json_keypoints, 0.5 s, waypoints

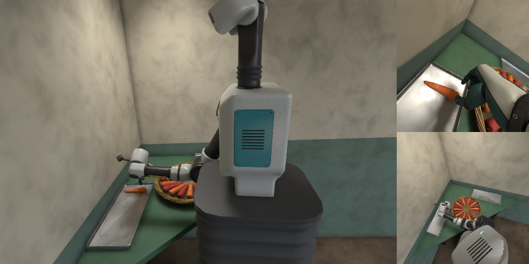R 514 -363 81, 15 1 -99, 10 -100 0, 19, tips 15 23 124, 15 71 125, 6 43 74, -10 41 66, -21 39 60. Base. Camera 45 610 717, 14 -93 -34, -99 -13 -5
{"arm": {"points": [496.4, -365.1, 199.4, 512.3, -344.1, 80.7, 516.1, -382.9, 80.8], "thumb": [15.4, 23.2, 124.0], "index": [14.8, 71.3, 125.3], "middle": [6.4, 43.1, 74.1], "ring": [-9.7, 40.5, 65.7], "little": [-21.1, 39.2, 59.8]}, "base": [0.0, 0.0, 0.000]}

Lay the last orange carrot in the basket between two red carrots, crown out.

{"arm": {"points": [501.4, -361.3, 151.3, 515.9, -340.1, 32.5, 520.2, -378.5, 32.5], "thumb": [15.6, 23.7, 124.0], "index": [14.6, 71.1, 125.2], "middle": [6.3, 43.4, 73.6], "little": [-21.7, 39.1, 59.1]}, "base": [-0.1, -0.2, 0.000]}
